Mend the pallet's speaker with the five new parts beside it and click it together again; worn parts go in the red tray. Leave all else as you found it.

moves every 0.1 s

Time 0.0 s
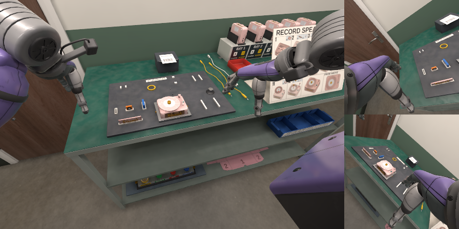C546 R551570334500600500448500586096t515488623i521606624m504606625r487607622e600475269 L438566332500600500552500414096t515512623i521394624m504394625r487393622e411547254 E469546

hold
R500498500 L500498500
R500493500e504497498 L500492500e505501501
R500486500e508493498 L500485500e509498501
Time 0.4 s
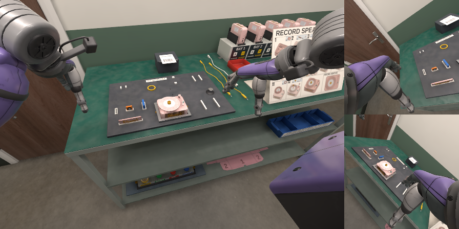C546 R551570335500600500448500586096t515488623i521606624m504606625r487607622e600476269 L437565332500600500552500414096t515512623i521394624m504394625r487393622e411549254 E469546

R500479500e509487498 L500478500501500500500e510492501
R501474500501500500500e506482496 L500473500e510486501
R500470500e506480494 L500470500e510482501
R500472500e507482496 L500472500500500501500e509480501
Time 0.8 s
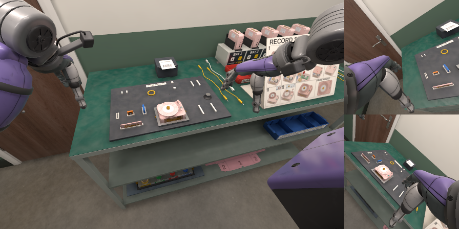C546 R550568336500600501448499586096t515488623i521606624m504606625r487607622e602477268 L436563334500600501552501414096t515512623i521394624m504394625r487393622e414552256 E469546

R500476500500500501500e508484499 L500475500e508480499
R500479500e509486501 L500479500e507481497
R500476500e509484499 L501475500e508478497
R500477500e510485500 L501476500501500500500e507478496
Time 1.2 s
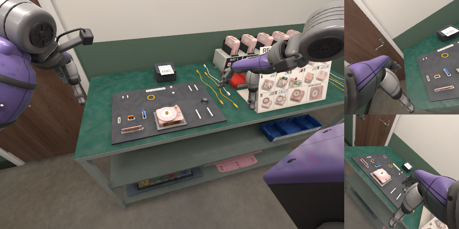C546 R548568339499600501449498586096t515488623i521606624m504606625r487607622e604481271 L435563337499600501552501414096t515512623i521394624m504394625r487393622e416553259 E469546

R501478500e510486501 L500477500e507479495
R500478500501500500500e511488501 L500478500e508478495
R500477500e511488501 L500478499e510478495
R500478500e512490502 L500478499e511477494
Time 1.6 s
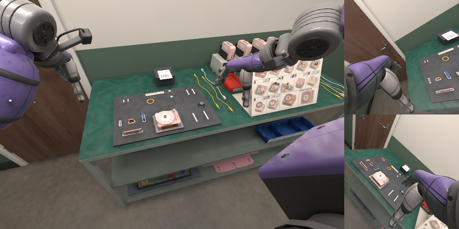C546 R545569344499600502449497586096t515488623i521606624m504606625r487607622e605487276 L432564341499600502552502414096t515512623i521394624m504394625r487393622e416556261 E469546

R500478500e513492502 L500478500e512476493
R500480500e514495503 L500481500e514477493
R500484500499500499500e514499505 L500486500499500500500e516479491
R500491500e514506507 L500494501e516483490
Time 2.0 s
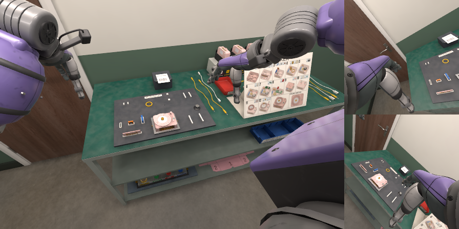C546 R541572350499600501449498586096t515488623i521606624m504606625r487607622e606495284 L428567348499600501552501414096t515512623i521394624m504394625r487393622e418557265 E469546

R500498501498500499500e509508506 L499502501499500499500e513494494
Re503506504 L500506500499500499500e508503498
hold
R500497500
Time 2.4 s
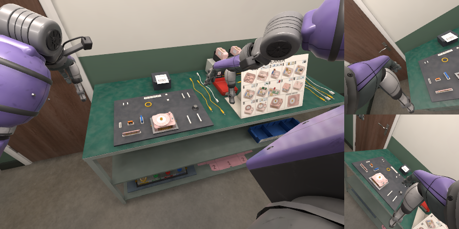C546 R540575353500600500449500586096t515488623i521606624m504606625r487607622e607500288 L427571350500600500552500414096t515512623i521394624m504394625r487393622e420558265 E469546

R500498499 L500496500
hold
B501498499
B504495497
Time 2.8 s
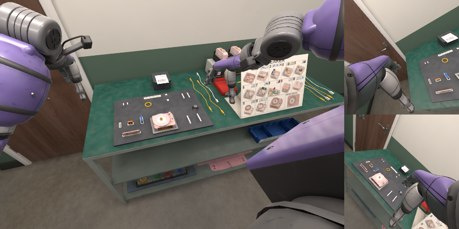C546 R540575353500600500449500586096t515488623i521606624m504606625r487607622e607500288 L427571350500600500552500414096t515512623i521394624m504394625r487393622e420558265 E469546

B507490493
B511484490
B514479486
B518474484
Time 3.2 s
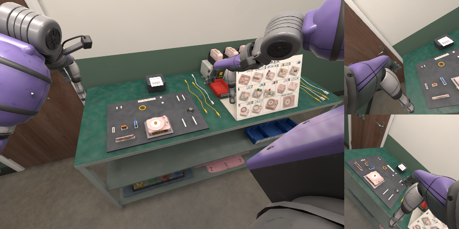C546 R540575353500600500449500586096t515488623i521606624m504606625r487607622e607500287 L427570350500600500552500414096t515512623i521394624m504394625r487393622e419558264 E469546

B520470481
B523467479
B524464477
B525462476
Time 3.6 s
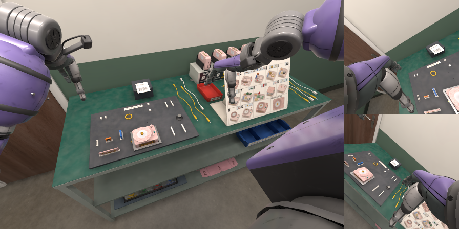C546 R540575353500600500449500586096t515488623i521606624m504606625r487607622e606500286 L427570350500600500552500414096t515512623i521394624m504394625r487393622e419558263 E469546

B526461474
B527460474
B527461475
B527460475
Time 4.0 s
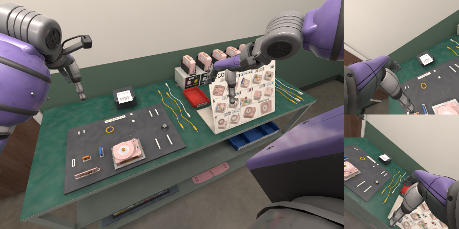C546 R540575353500600500449500586096t515488623i521606624m504606625r487607622e606500286 L427570350500600500552500414096t515512623i521394624m504394625r487393622e419558263 E469546

B525462476
B524464476
B522467479
B520470481
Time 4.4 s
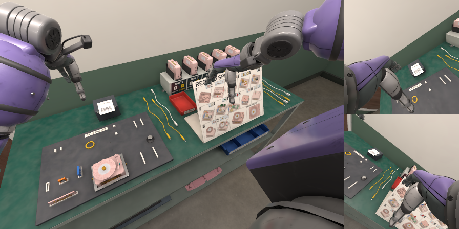C546 R540575353500600500448500586096t515488623i521606624m504606625r487607622e607500287 L427570350500600500552500414096t515512623i521394624m504394625r487393622e420558265 E469546

B518475484
B515479485
B512483488
B508488492
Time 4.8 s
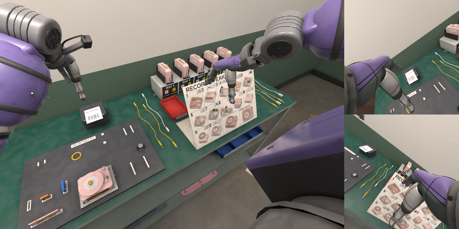C546 R540575352500600500448500586096t515488623i521606624m504606625r487607622e607500287 L427570350500600500552500414096t515512623i521394624m504394625r487393622e420558264 E469546

B505493496
hold
hold
hold
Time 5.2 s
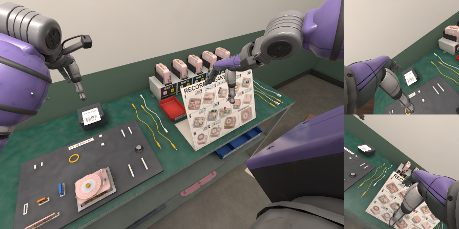C546 R540575353500600500448500586096t515488623i521606624m504606625r487607622e608500288 L427570350500600500552500414096t515512623i521394624m504394625r487393622e420558266 E469546

hold
hold
E501500
E516500
